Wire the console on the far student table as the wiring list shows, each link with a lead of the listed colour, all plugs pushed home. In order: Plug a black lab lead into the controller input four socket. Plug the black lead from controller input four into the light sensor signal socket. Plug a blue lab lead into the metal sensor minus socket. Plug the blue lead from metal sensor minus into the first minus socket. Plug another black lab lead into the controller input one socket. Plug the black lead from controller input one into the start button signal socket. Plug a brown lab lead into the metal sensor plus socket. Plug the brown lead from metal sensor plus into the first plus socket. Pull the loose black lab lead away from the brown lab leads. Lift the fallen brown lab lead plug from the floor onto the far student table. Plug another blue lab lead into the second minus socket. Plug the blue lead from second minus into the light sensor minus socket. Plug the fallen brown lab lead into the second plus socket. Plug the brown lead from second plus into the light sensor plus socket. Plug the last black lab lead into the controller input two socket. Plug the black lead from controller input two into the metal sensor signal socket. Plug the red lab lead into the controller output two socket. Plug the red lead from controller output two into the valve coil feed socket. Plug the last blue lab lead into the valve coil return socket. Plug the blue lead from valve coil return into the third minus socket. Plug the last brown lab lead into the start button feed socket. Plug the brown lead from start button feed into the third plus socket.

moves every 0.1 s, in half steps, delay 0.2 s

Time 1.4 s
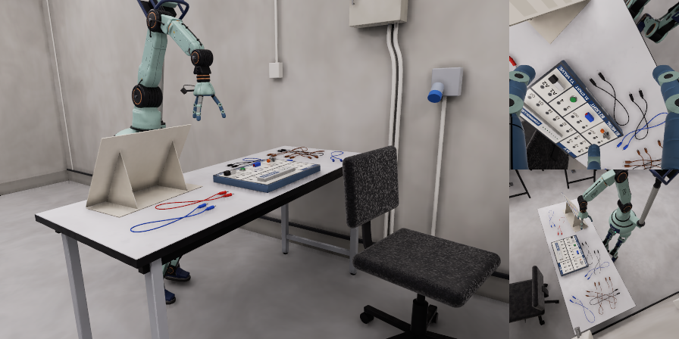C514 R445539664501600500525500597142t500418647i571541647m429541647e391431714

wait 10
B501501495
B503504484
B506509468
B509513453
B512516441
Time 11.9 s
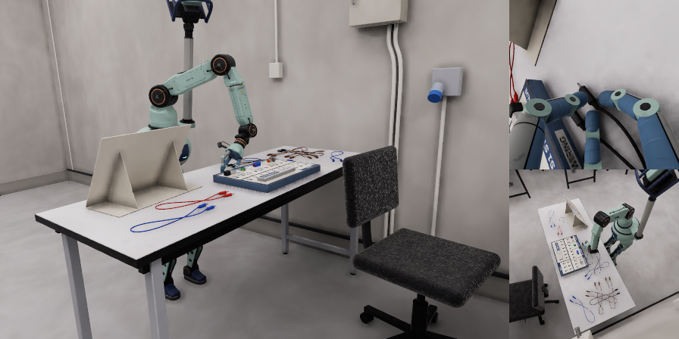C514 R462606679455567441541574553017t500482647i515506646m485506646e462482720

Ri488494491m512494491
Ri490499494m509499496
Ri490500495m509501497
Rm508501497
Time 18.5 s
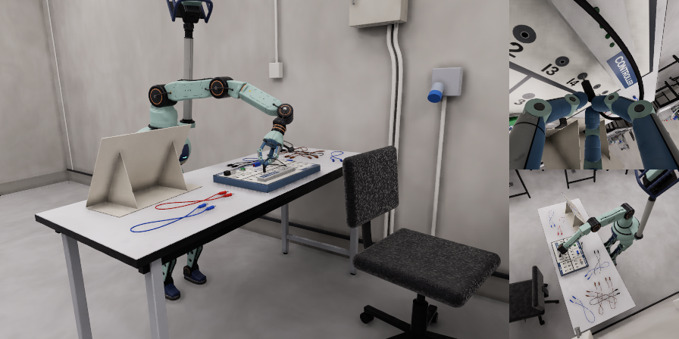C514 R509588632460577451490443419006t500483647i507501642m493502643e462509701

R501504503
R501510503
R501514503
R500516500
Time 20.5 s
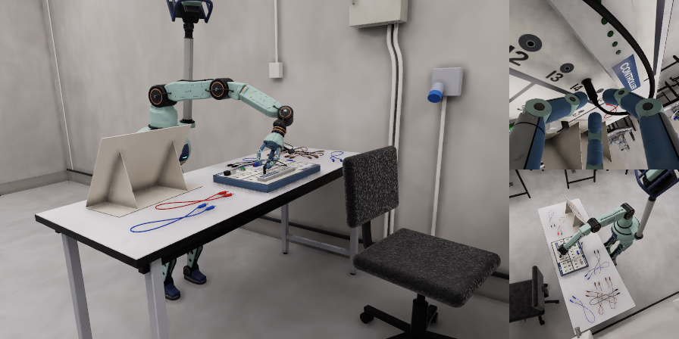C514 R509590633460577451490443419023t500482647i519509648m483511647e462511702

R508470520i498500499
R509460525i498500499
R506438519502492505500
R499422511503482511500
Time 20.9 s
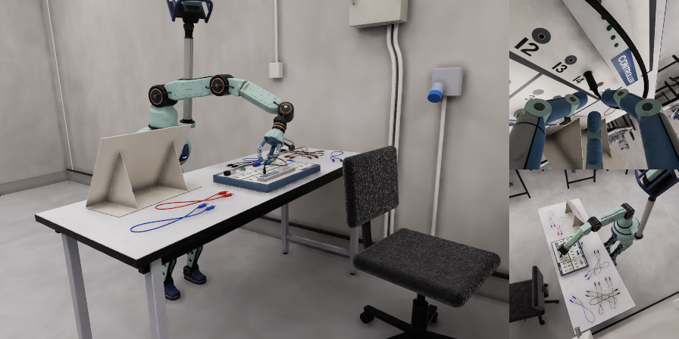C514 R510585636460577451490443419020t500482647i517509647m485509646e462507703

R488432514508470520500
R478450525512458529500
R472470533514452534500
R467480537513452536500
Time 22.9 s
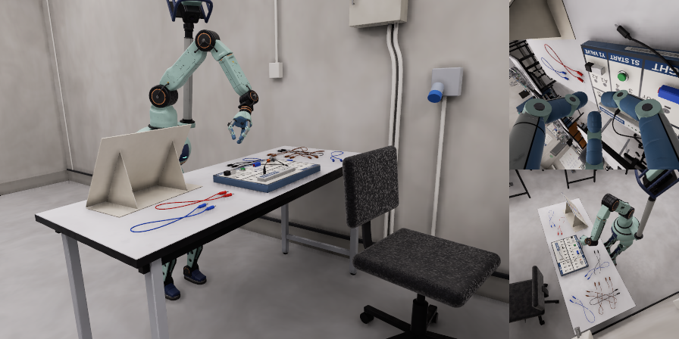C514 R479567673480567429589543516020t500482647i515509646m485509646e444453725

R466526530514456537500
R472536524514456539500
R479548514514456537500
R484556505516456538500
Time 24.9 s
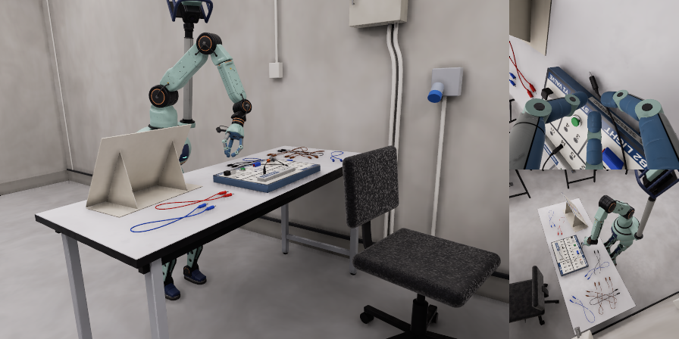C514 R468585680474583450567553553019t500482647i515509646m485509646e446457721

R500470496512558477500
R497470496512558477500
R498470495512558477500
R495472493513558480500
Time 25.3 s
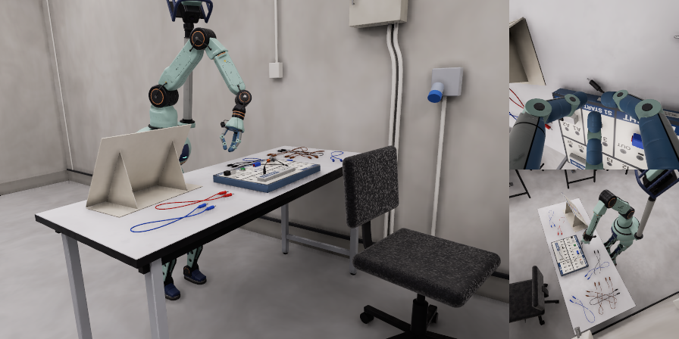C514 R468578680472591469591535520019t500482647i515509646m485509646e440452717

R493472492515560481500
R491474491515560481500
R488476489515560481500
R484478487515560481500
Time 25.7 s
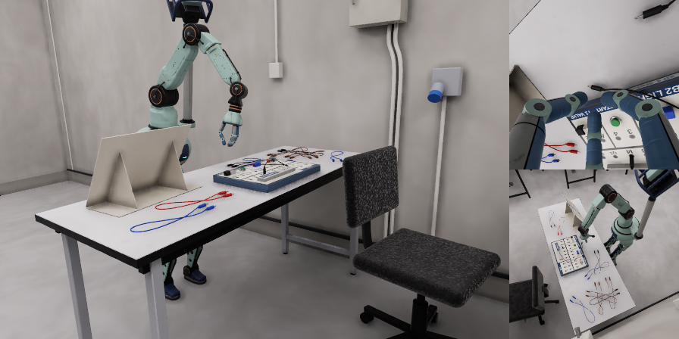C514 R467572679478597490596520480019t500482647i515509646m485509646e432447714

R483482484516560483500
R482484484516560486500
R480488483516560486500
R477492483516558486500
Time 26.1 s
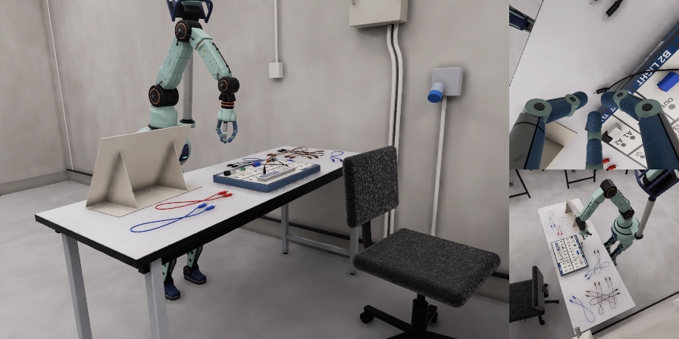C514 R464568677491599508580512441019t500482647i515509646m485509646e424444710

R475496483518560487500
R475498483518560487500
R478502482520560488500
R477504483519558490500
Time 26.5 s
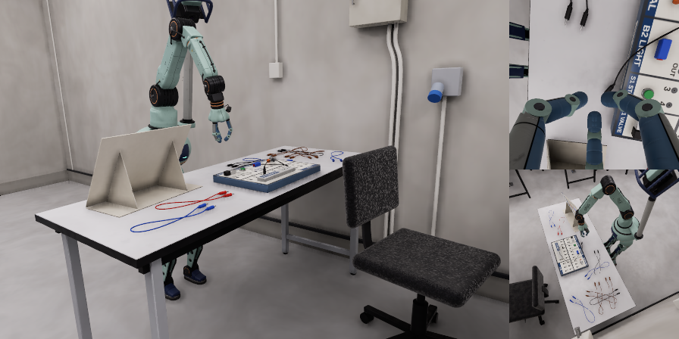C514 R460566673509597521547515413019t500482647i515509646m485509646e418442706

R477506483519558490500
R477508483521560491500
R479514484521560491500
R481518488523560492500
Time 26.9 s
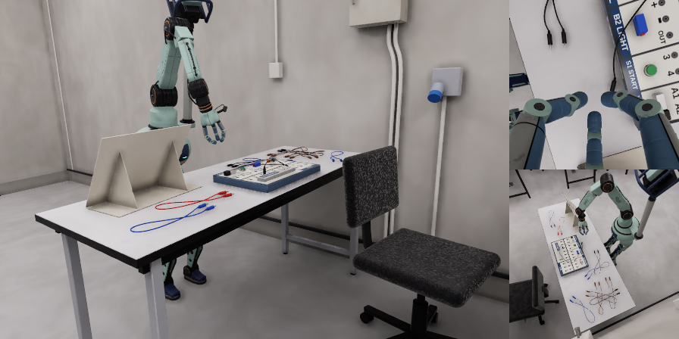C514 R456567669528592527507526404019t500482647i515509646m485509646e412442701

R485522490523560492500
R488524489523558492500
R490526493524558492500
R496530495526558493500
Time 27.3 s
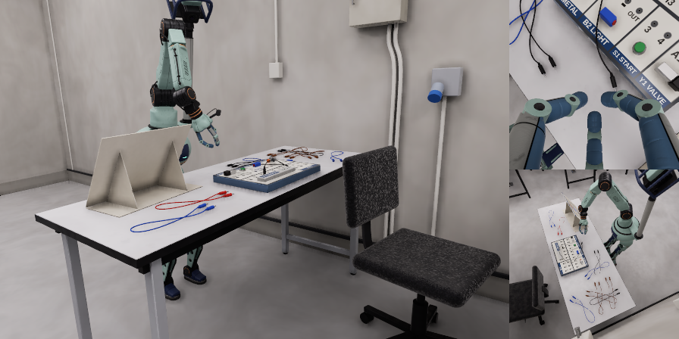C514 R452571667547585525468543416019t500482647i515509646m485509646e408444695

R498532499525558495500
R500532500525558495500
R500534500524558497500
R502534501524558497500
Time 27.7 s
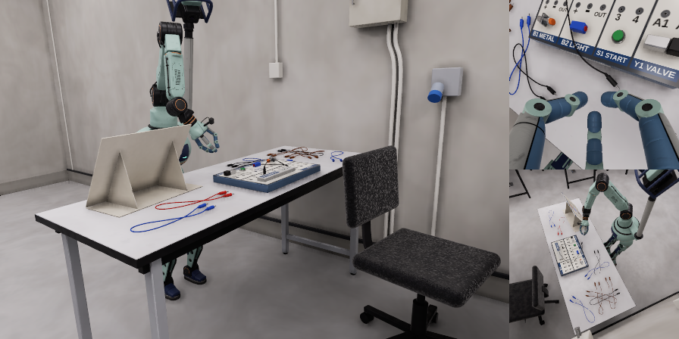C514 R452576665559578519442558442019t500482647i515509646m485509646e407449689

R504536505525558500500
R505538503522556500500
R508548502513536500500
R508556502504514500500
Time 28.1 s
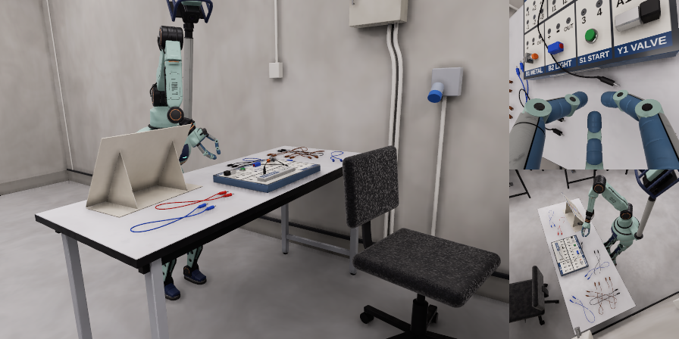C514 R453585665567574504426567489019t500482647i515509646m485509646e408454684

R504538500
hold
hold
R500498500500500500500
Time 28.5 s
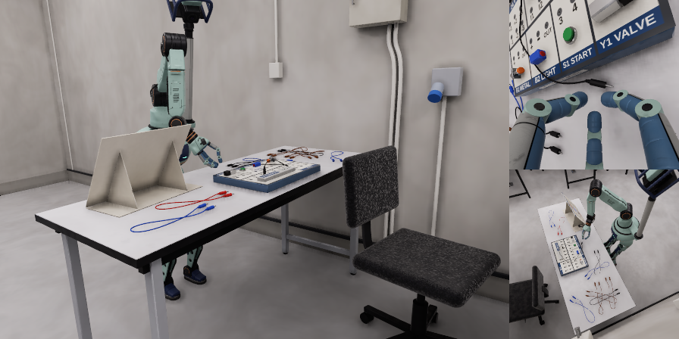C514 R454594665567574500426567500019t500482647i515509646m485509646e412462678

hold
hold
R505498496501488507500
R506496489501478512500
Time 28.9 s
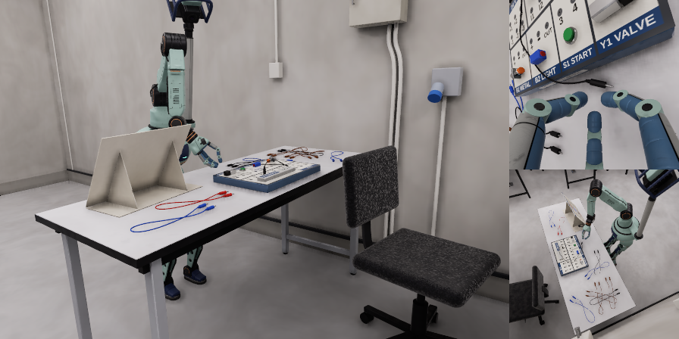C514 R454594665567574500426567500019t500482647i515509646m485509646e412462678

R506494485498476512500
R507494483498480512500
R504494488498488508500
R502498496
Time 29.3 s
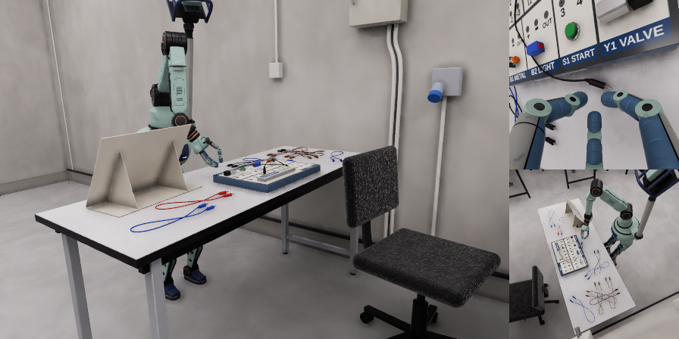C514 R455593663560579509422561489019t500482647i515509646m485509646e412460680

R500500500499500502500
hold
hold
Rt500489500i504502500m495502500
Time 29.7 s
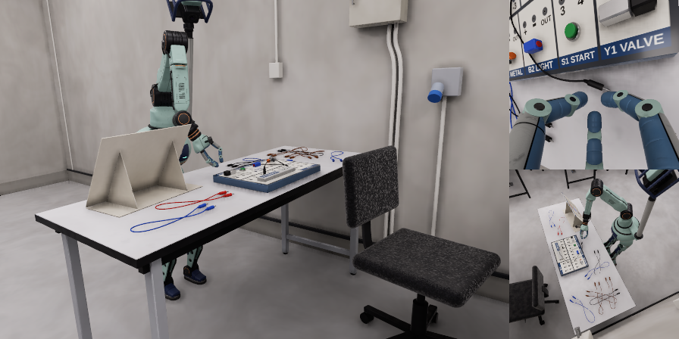C514 R455592662558581510420559486019t500482647i515509646m485509646e413459681

Rt500481501
Rt500478502i504502500
Rt500476501
Rt500476499
Rt500481498
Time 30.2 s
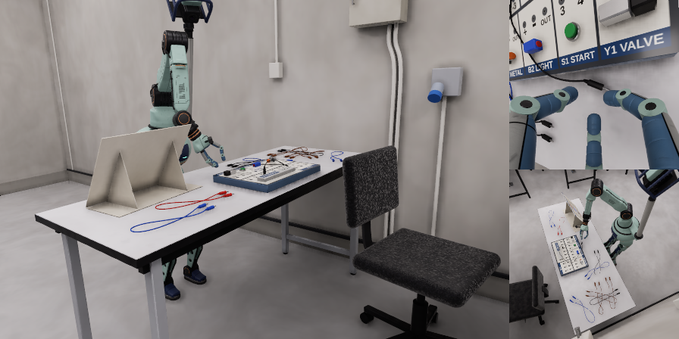C514 R455592662558581510420559486036t500466648i519511646m481511646e413459681

hold
hold
hold
R535526507500498500500
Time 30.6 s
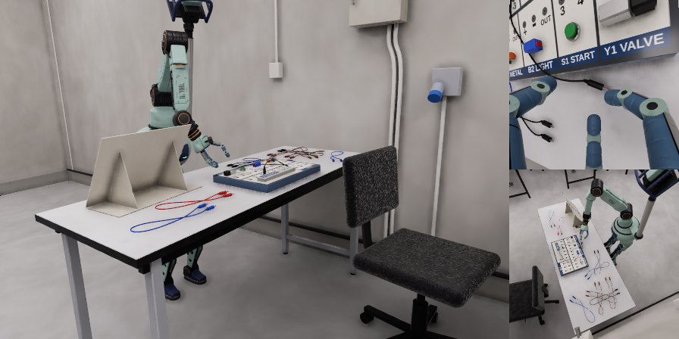C514 R455592662558581510420559486053t500442647i520511646m480511646e413459681

R568548513
R555548511
R524536506500500500500
R505526503
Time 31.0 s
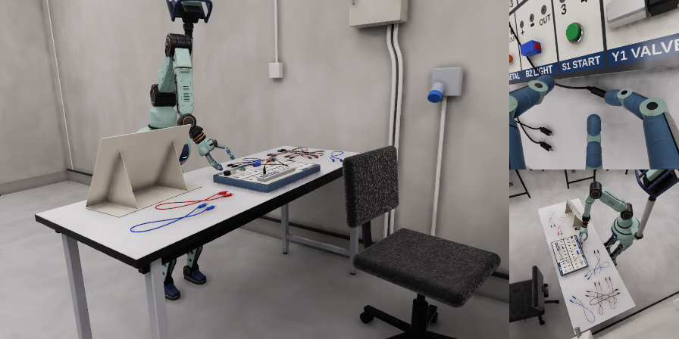C514 R463598664558581511420559485054t500441646i520511646m480511646e419464680

R500520500
hold
hold
R500500500
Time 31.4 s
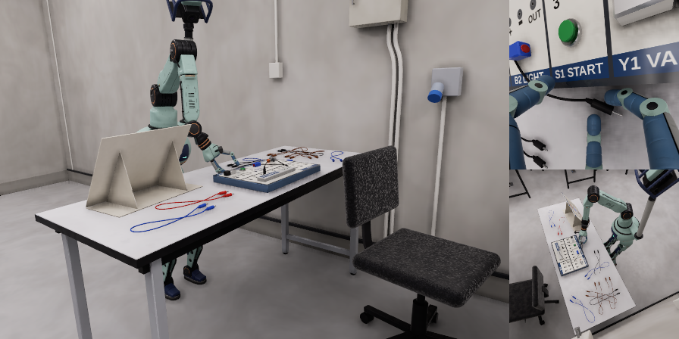C514 R466604664558581511420559486054t500441646i520511646m480511646e422469678

hold
hold
hold
R499500497
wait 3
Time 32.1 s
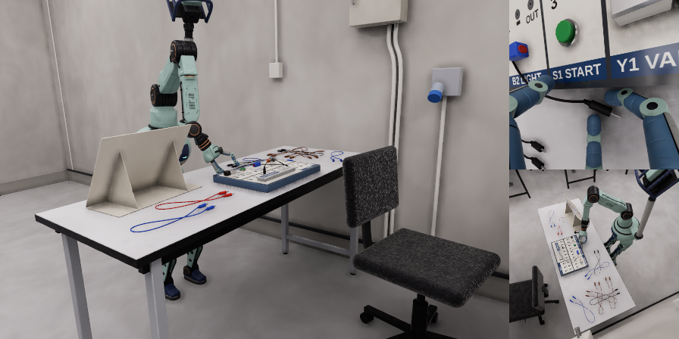C514 R466604664558581511420559485054t500441646i520511646m480511646e422470677

Ri489493498m512494498
Ri483490491m517490491
Ri483490490m517490490
Ri484491489m516490489
Ri483494488m517493488
Ri483496489m518496489
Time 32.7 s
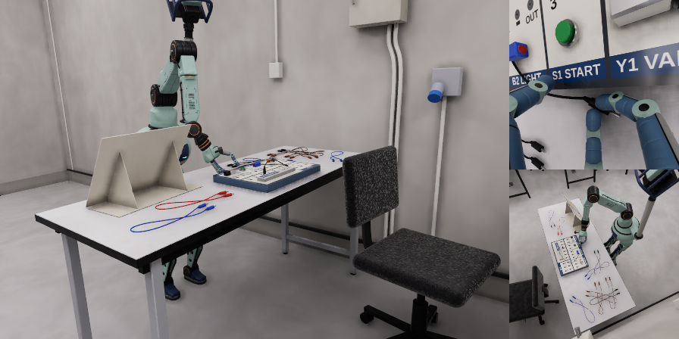C514 R466604664558581511420559485038t500441646i510503642m489504643e422470677

Ri483499490
hold
Ri484503493m516495490
Ri488499493m512495491
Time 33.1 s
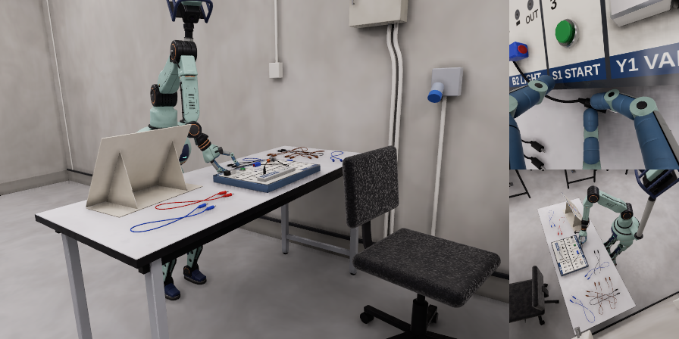C514 R466604664558581511420559485037t500441646i510498640m490502642e422470677

hold
hold
Ri509511507m492507505
Ri513514509m488509507
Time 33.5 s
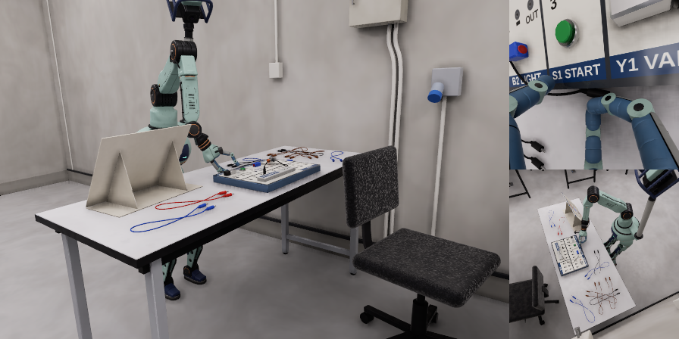C514 R466604664558581511420559485031t500441646i504497637m495501639e422470677

Ri514514509m487509507
Ri510508505
Ri511507504m495503502
Ri515509505
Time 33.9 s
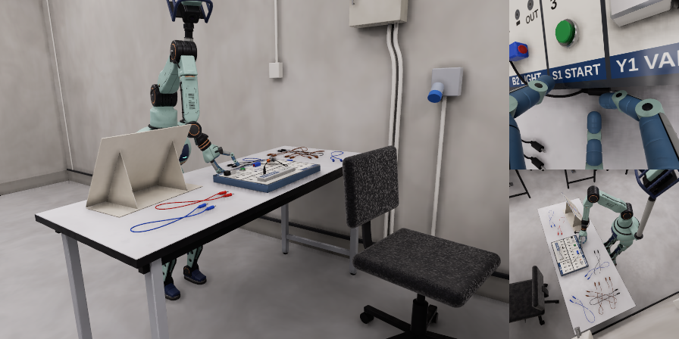C514 R466604664558581511420559485047t500441646i514508644m484509645e422470677

Ri518511504
Ri519511505
Ri519511504
Ri517508504
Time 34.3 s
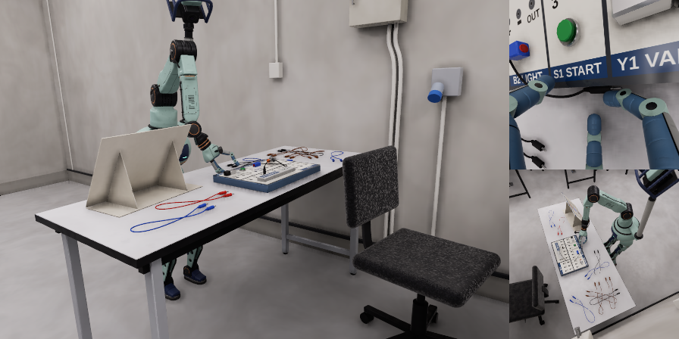C514 R465604664558581511420559485052t500441646i518511646m481511647e422469677

R504502497i510501502
Ri505497502
hold
Ri505498502
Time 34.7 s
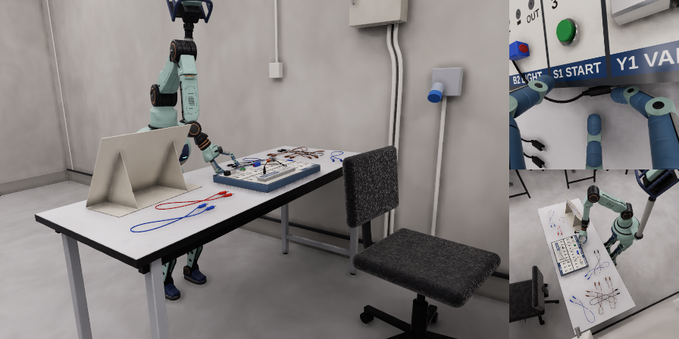C514 R465604664558581511420559486059t500441646i526516648m481511647e422469678

hold
Ri505499502
Rt500513500i490495498m504497500
Rt500515500
R503500499i489495497
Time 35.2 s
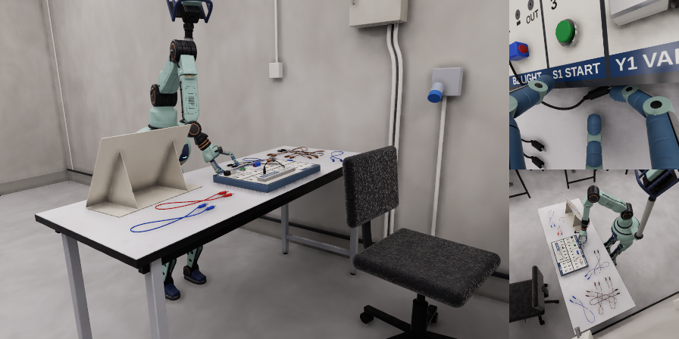C514 R465604664558581511420558486059t500441646i527514649m481511647e422469677

R500496500t500512500m502499500
R500494500t500512500
R500494500t500512500
R500492500t500512500
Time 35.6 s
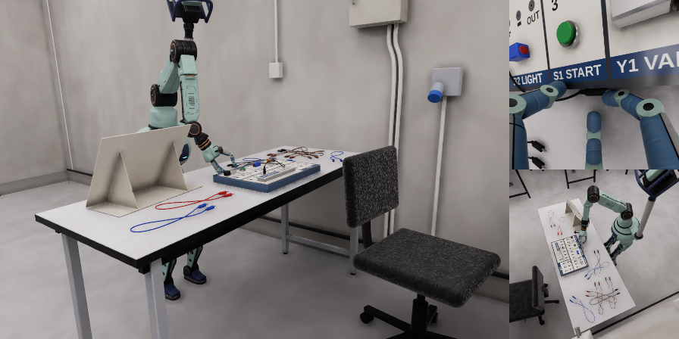C514 R466604664558581511420559485038t500456647i516509647m485509647e422469678

R500488500t500512500
R500486500t500512500
R500492500t500509500m501500500
Rt500505498i491495497m509495496
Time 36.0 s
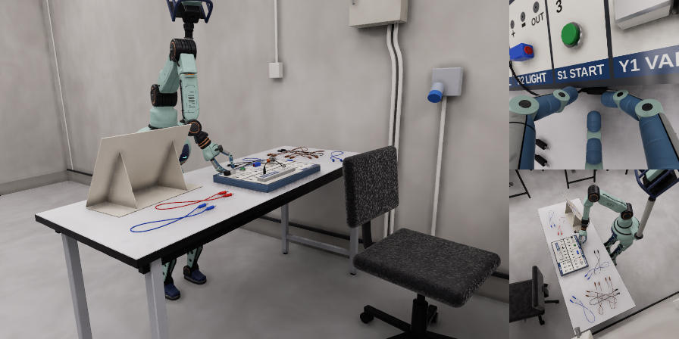C514 R466602664558581511420559485027t500471647i515509646m485509647e421468678

R500500500t500501500i499500500m501500500
Rt500506498i494496497m507496497
R492492498t500499501i502501501m498501501
R470474493t500506497i493496496m507496496
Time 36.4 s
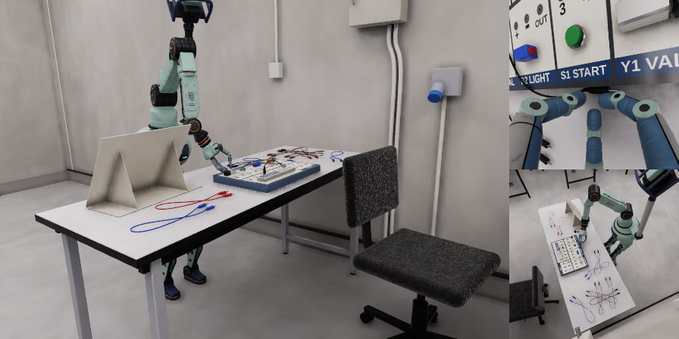C514 R466601664558581511420559485014t500480646i511507645m489506645e421467679

R455460492t500500501i504502502m495503502
R455462492
R467472494
R484486496
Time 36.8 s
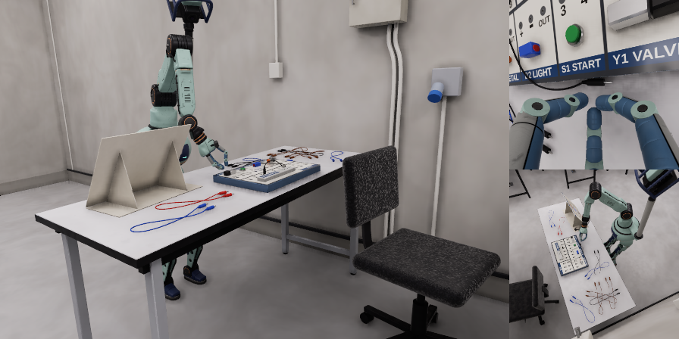C514 R460596663558581511420559485008t500484645i509505644m492505644e417462680

hold
hold
hold
hold
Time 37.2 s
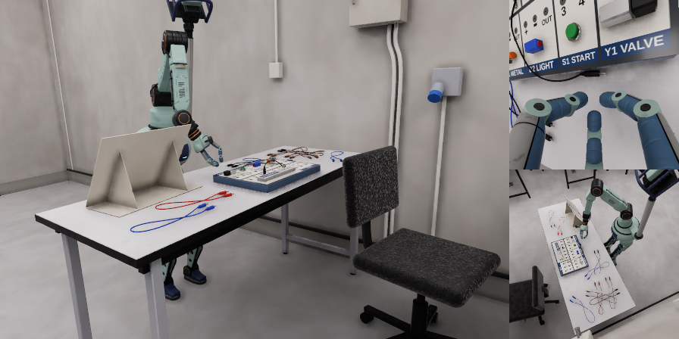C514 R455592662558581511420559485018t500483646i514508646m486509647e413459681

R501494512489478508500
R501490523477456517500
R503488524474448520500
R506488519476446517500
R506488514477446513500
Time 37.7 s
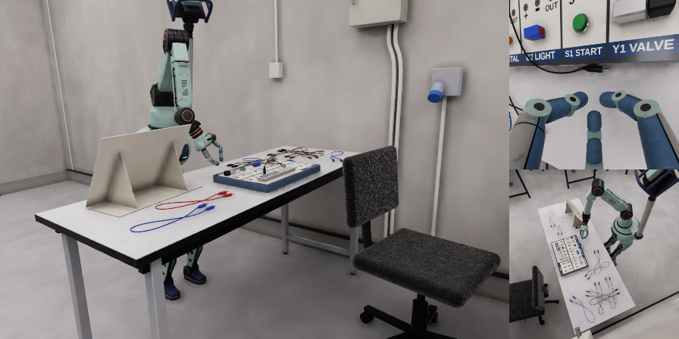C514 R455591664551585513421552468018t500483646i514508646m486509647e415456684

R509490514478444511500
R510494512481442510500
R511496510483442511500
R510498512485442510500
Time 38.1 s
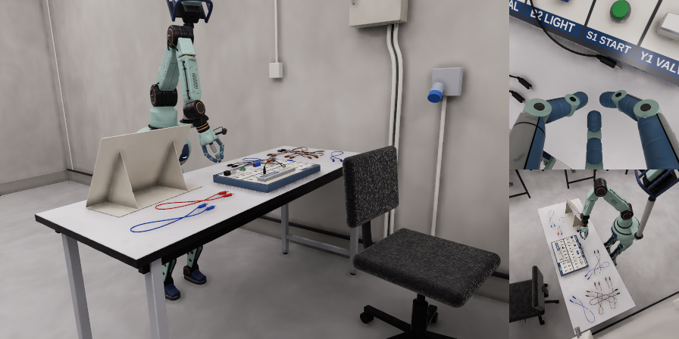C514 R456589668535593514437534430018t500483646i514508646m485509647e418452691

R508498511486440509500
R508498511488440510500
R507500508488440510500
R507500508487440511500
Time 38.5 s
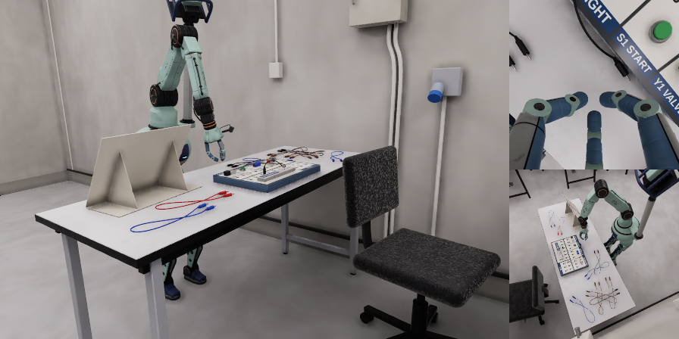C514 R458588671521597515472521406018t500483646i514508646m485509647e422451695

R507500508489442512500
R507500508491442513500
R507500508490440515500
R509498509490440515500
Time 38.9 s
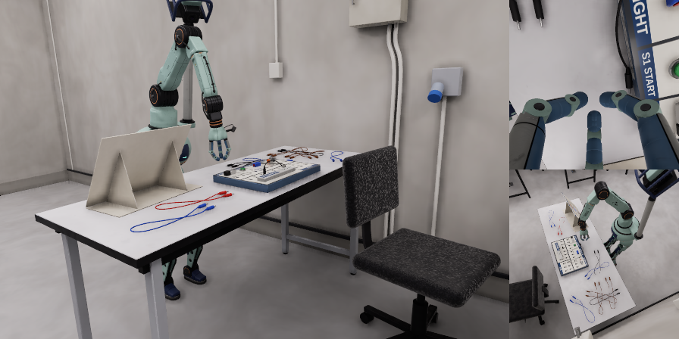C514 R459588673507599512515511402018t500483646i514508646m485509647e426452698

R511498510490442515500
R510498512489442517500
R510498512488442519500
R508498511490444519500
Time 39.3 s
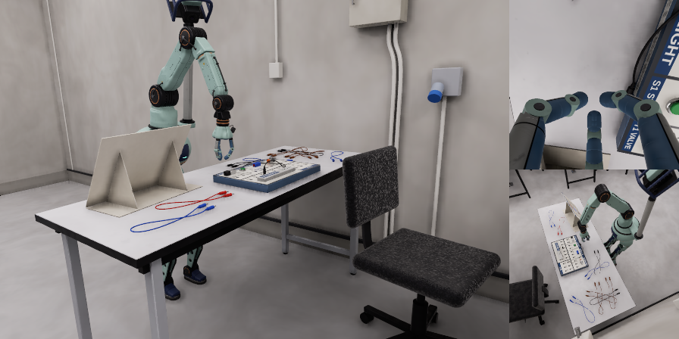C514 R460588674491600504556508417018t500483646i514508646m485509647e431452702

R508500511490444519500
R508500511489442521500
R510500512487442520500
R510500512487444520500
